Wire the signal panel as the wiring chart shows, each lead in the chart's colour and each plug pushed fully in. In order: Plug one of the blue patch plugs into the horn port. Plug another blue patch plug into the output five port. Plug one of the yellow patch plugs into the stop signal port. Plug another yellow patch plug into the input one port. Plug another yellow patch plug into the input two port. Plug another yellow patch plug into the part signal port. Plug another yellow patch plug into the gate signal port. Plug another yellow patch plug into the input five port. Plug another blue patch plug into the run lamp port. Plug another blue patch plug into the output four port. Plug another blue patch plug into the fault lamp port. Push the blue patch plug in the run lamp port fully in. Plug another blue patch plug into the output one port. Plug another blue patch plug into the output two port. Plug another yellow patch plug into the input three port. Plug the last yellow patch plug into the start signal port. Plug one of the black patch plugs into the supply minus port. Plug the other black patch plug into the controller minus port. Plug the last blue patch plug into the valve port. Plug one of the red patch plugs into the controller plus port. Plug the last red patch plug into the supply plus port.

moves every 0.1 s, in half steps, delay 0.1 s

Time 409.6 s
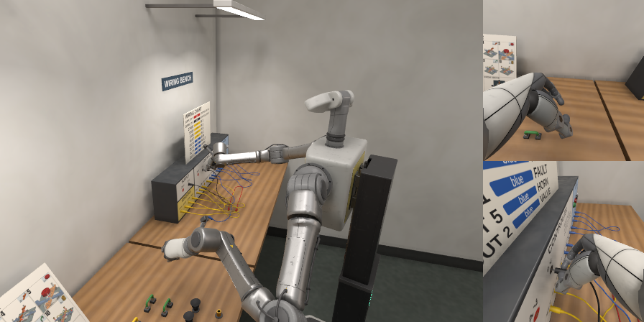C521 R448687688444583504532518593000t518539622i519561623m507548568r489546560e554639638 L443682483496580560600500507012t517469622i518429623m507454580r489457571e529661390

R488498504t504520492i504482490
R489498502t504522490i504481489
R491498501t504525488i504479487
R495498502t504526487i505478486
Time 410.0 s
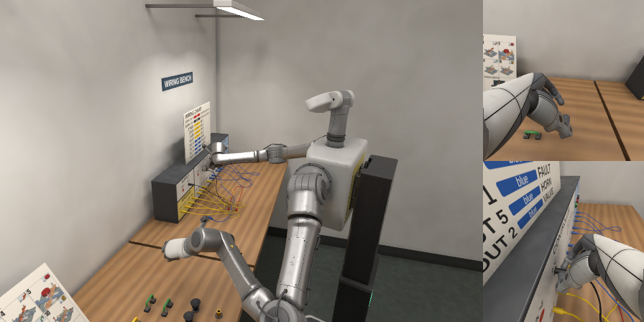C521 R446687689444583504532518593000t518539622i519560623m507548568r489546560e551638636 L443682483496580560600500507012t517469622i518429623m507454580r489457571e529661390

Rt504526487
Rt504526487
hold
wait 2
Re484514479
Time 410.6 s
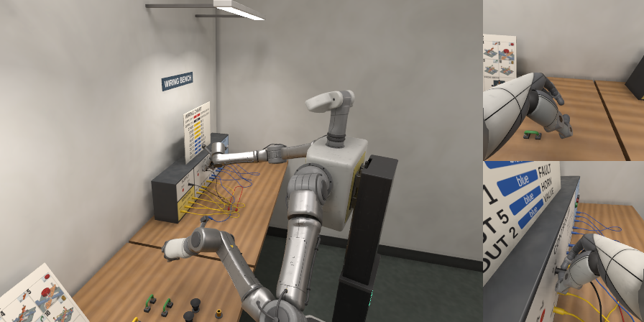C521 R446687689444583504532518593000t518539622i519560623m507548568r489546560e551638636 L443682483496580560600500507012t517469622i518429623m507454580r489457571e529661390

Re480526467
Re479524464
R494496500e477520466
Re475518465
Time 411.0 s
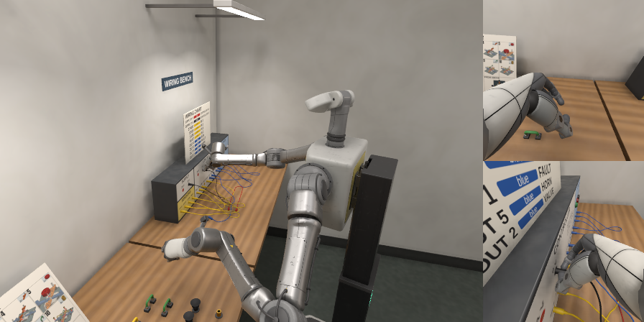C521 R446687689444583503532518593000t518539622i519560623m507548568r489546560e549644631 L443682483496580560600500507012t517469622i518429623m507454580r489457571e529661390

hold
R496498500
hold
hold
Rt502515494i502487493
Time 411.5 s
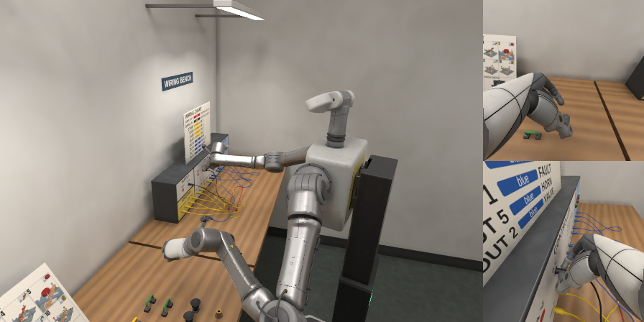C521 R446687689444583504532518593000t518539622i519560623m507548568r489546560e548646628 L443682483496580560600500507012t517469622i518429623m507454580r489457571e529662390

R494498500502500501500t500501500i500499500
Rt500499500i500501500
R496498499
R503498499t500499500i500501500
R507490498t500498500i500501500
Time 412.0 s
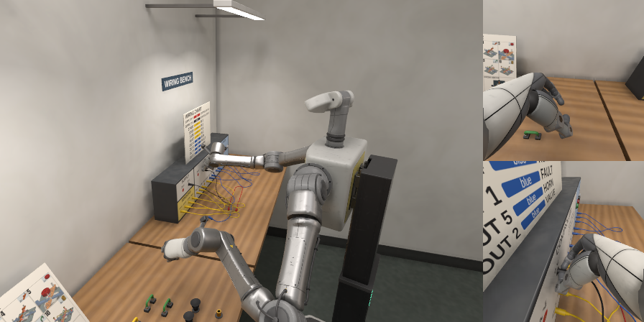C521 R445687689444582504532517593001t518538622i519562623m507548568r489546560e548646628 L443682483496580560600500507012t517469622i518429623m507454580r489457571e529662390

R513472500t499495500i499504500
R523456502t499493500i499509500m500499505r500498505
R550456493500504500500t499495500m500499506r500497507
R575464481498512499500m500500506r500498508
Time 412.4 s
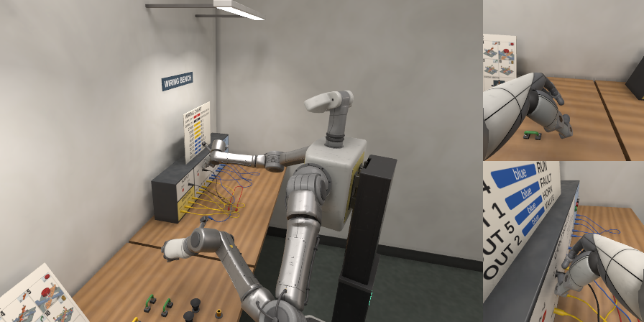C521 R448680689444582505532517593010t517532622i518568623m507548571r489545563e554648632 L443682483496580560600500507012t517469622i518429623m507454580r489457571e529661390

R595478476498522499500i500501500m499500507r500500506
R604490468500532500500
R605496465500538500500m500500504r500500502
R603498464499538497500m500500502e542542490
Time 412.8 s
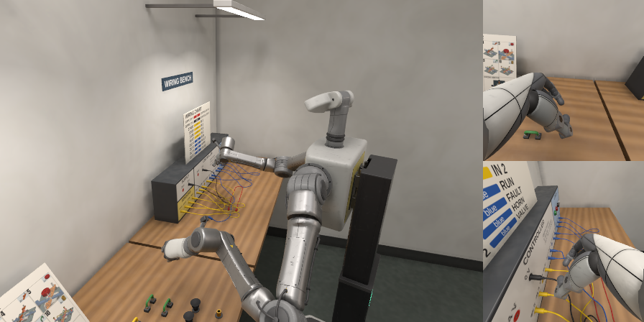C521 R472676682445582518552517583012t516531622i518571623m507547579r489544571e567660633 L443682483496580560600500507012t517469622i518429623m507454580r489457571e529661390

R605500465499538497500e540538489
R604502468499536497500m500500501
R583500473498530499500e515542465
R563500481498524499500e476562410
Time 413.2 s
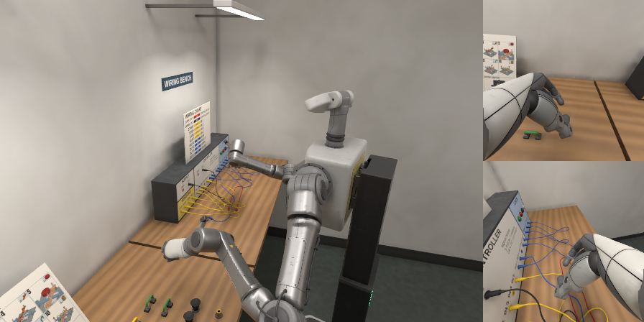C521 R493675676451582530572518567012t516531622i518571623m507547580r489543571e575670628 L443682483496580560600500507012t517469622i518429623m507454580r489457571e529661390

R558504483499522497500e458566384
R559510479500524496500e466550396
R560506482501524496500e475534414
R552504485503520499500e481522435
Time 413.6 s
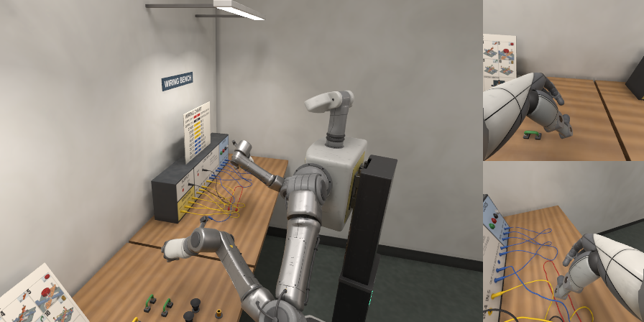C521 R504676672456582536580518557012t516531622i518571623m507547580r489543571e569681606 L442682483496580560600500507012t517469622i518429623m507454580r489457571e529661390

R531504492501512498500e489510466
hold
hold
hold
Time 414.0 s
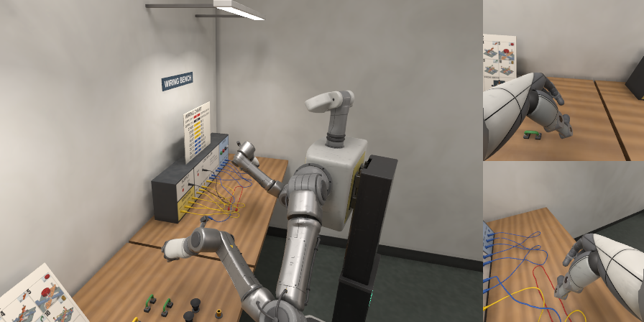C521 R509677671459583539584517551012t516531622i518571623m507547580r489543571e568683602 L443682483496580560600500507012t517469622i518429623m507454580r489457571e529662390

hold
hold
B500500505
B500500517
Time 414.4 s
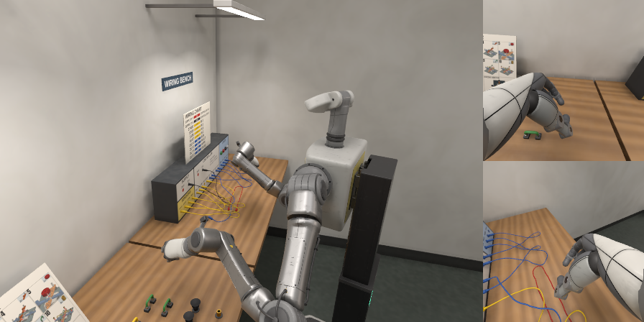C521 R508677671459583539584517551012t516531622i518571623m507547580r489543571e567683602 L443682482496580560600500508012t517469622i518429623m507454580r489457571e530662389

B500500531
B500500543
B500500554
B500500563
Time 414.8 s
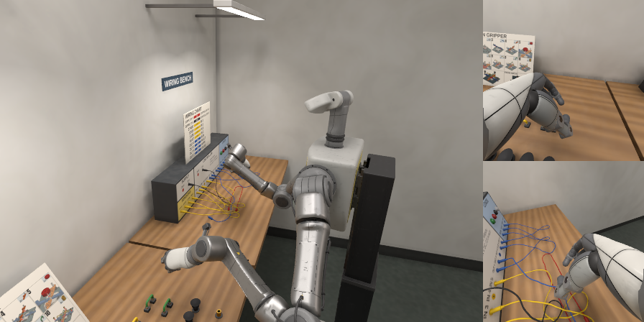C521 R488677658455583533577517561012t516531622i518571623m507547580r489543571e555683597 L447682463488580559598500520012t517469622i518429623m507454580r489457571e545661382

B500500569
B500500572
B499501572
B499501569
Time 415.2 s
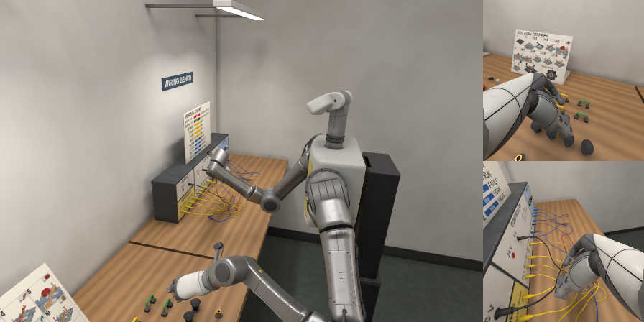C521 R455677627448583522560517578012t516531622i518571623m507547580r489543571e537683586 L462682428474580554590500543012t517469622i518429623m507454580r489457571e573661373

B500500564
B500500556
B500500545
B500500533
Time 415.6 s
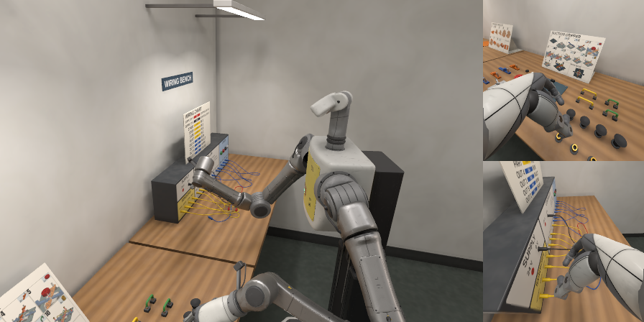C521 R439677605446583514548517586012t516531622i518571623m507547580r489543571e524683574 L475682409467580550583500556012t517469622i518429623m507454580r489457571e596662371

B500500520
hold
hold
hold
